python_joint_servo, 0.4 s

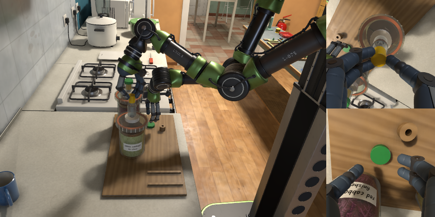R joints -9 9 86 -39 -87 -96, 545 -218 72, 5 2 -100, -26 96 1, 52, tips 0 -35 145, 12 34 147, -12 34 147. L joints -30 38 77 -32 -94 -129, 642 -44 284, -4 -1 -100, 87 49 -4, 15, tips 0 16 145, 12 -17 146, -12 -16 146. Torso joints 798. Base. Camera 669 843 774, -14 -84 -53, -99 13 6
right.servo_j([-0.155, 0.150, 1.508, -0.683, -1.526, -1.679])
right.gripper.move(0.052)
right.move_thumb(0.000, -0.035, 0.145)
right.move_index(0.012, 0.034, 0.147)
right.move_middle(-0.012, 0.034, 0.147)
left.servo_j([-0.531, 0.666, 1.349, -0.565, -1.638, -2.251])
left.gripper.move(0.015)
left.move_thumb(0.000, 0.016, 0.145)
left.move_index(0.012, -0.017, 0.146)
left.move_middle(-0.012, -0.016, 0.146)
torso.move(0.798)
base.move(0.000, 0.000, 0.000)

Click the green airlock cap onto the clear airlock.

right.servo_j([-0.156, 0.155, 1.393, -0.699, -1.441, -1.596])
right.move_thumb(0.000, -0.035, 0.146)
left.servo_j([-0.535, 0.644, 1.328, -0.574, -1.596, -2.235])
left.gripper.move(0.000)
left.move_thumb(0.000, 0.010, 0.143)
left.move_index(0.012, -0.011, 0.144)
left.move_middle(-0.012, -0.010, 0.144)
